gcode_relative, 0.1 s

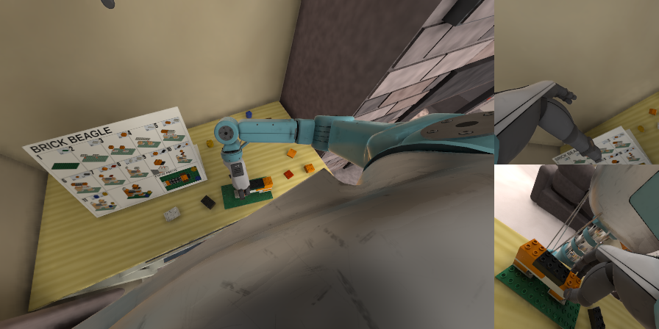R 301 -125 796, 0 1 -100, -95 32 0, 25, tips 15 25 124, 24 65 125, 6 66 125. L 542 -31 1264, 0 0 -100, -100 0 0, 96, tips 15 12 123, 21 -106 124, 4 -106 125. Base. Camera 118 -34 1356, 40 -25 -88, -53 -85 0

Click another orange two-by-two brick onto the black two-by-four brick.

T1 G91 G1 X-0.1 Y0.6 Z0.6 A0.0 B0.0 C0.0 S12.8
T1 M100 (thumb) -0.5 -8.1 2.0
T1 M100 (index) 0.5 4.1 1.0
T1 M100 (middle) 0.0 4.6 1.5
